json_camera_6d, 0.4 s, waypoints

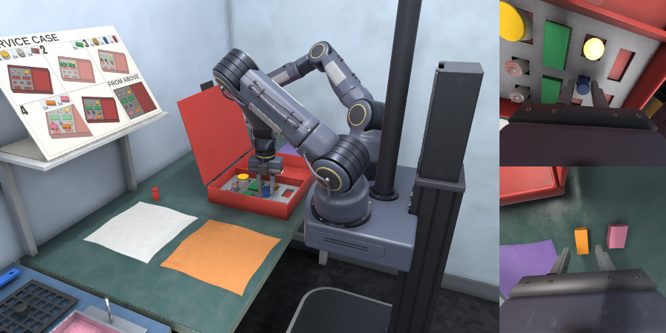R 43 -126 1667, 2 91 41, -87 -18 45, 49. L 57 80 1281, 3 91 42, 96 8 -26, 32. Base. Camera 657, -3 -91 -42
{"right": {"position": [0.043, -0.126, 1.667], "rotation": [-0.486, 0.372, -0.790, -0.873, -0.182, 0.452], "gripper": 0.049}, "left": {"position": [0.057, 0.080, 1.281], "rotation": [0.269, -0.412, 0.870, 0.963, 0.084, -0.257], "gripper": 0.032}, "base": [0.000, 0.000, 0.000]}

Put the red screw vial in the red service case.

{"right": {"position": [0.043, -0.126, 1.667], "rotation": [-0.478, 0.379, -0.792, -0.878, -0.176, 0.446], "gripper": 0.049}, "left": {"position": [0.047, 0.042, 1.256], "rotation": [0.276, -0.411, 0.869, 0.961, 0.099, -0.258], "gripper": 0.035}, "base": [0.000, 0.000, 0.000]}
